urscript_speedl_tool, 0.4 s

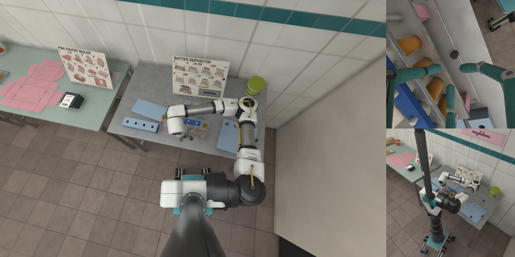R -67 950 337, 6 97 23, -92 14 -36, 35, tips 0 -24 199, 21 12 199, -21 11 199. Base. Head 0 69. Camera 1097, 0 93 36, 100 0 0

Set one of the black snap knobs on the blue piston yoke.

speedl(in_tool([0.007, 0.005, 0.022, 0.10, -0.13, 0.04]), a=5)
rq_move(204)
set_thumb([0.000, 0.000, 0.000])
set_index([0.000, 0.000, 0.000])
set_middle([0.000, 0.000, 0.000])
set_base([0.000, 0.000, 0.000])
set_head([0.00, 0.00])
